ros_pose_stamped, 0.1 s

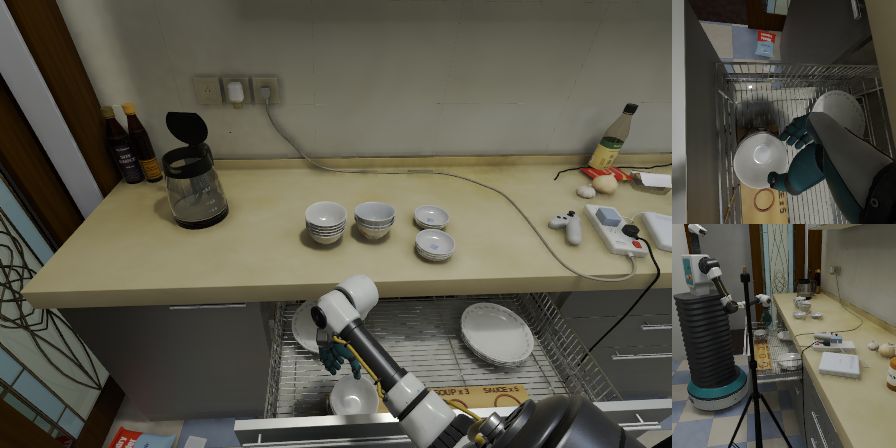R 359 -319 753, -53 -3 -85, 81 29 -51, 52, tips 15 13 124, 21 80 125, 4 81 125, -12 81 122, -28 83 110. Base. Head -38 37. Camera 70 -57 1487, 62 -49 -62, -61 -79 1
pose: {position: {x: 0.3594, y: -0.3192, z: 0.7527}, orientation: {x: -0.571, y: -0.774, z: 0.176, w: 0.210}}
gripper: {position: 0.0522}
thumb: {thumb_x: 0.0149, thumb_y: 0.0133, thumb_z: 0.1243}
index: {index_x: 0.0211, index_y: 0.0804, index_z: 0.1251}
middle: {middle_x: 0.0037, middle_y: 0.0806, middle_z: 0.1250}
ring: {ring_x: -0.0122, ring_y: 0.0808, ring_z: 0.1218}
little: {little_x: -0.0278, little_y: 0.0827, little_z: 0.1096}
base: {forward: 0.0000, left: 0.0000, turn_left: 0.000}
head: {pan: -0.661, tilt: 0.644}

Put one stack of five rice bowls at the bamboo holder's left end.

pose: {position: {x: 0.3655, y: -0.3075, z: 0.7431}, orientation: {x: -0.515, y: -0.813, z: 0.185, w: 0.198}}
gripper: {position: 0.0520}
thumb: {thumb_x: 0.0150, thumb_y: 0.0131, thumb_z: 0.1243}
index: {index_x: 0.0204, index_y: 0.0800, index_z: 0.1251}
middle: {middle_x: 0.0037, middle_y: 0.0804, middle_z: 0.1249}
ring: {ring_x: -0.0122, ring_y: 0.0806, ring_z: 0.1217}
little: {little_x: -0.0279, little_y: 0.0827, little_z: 0.1096}
base: {forward: 0.0000, left: 0.0002, turn_left: 0.000}
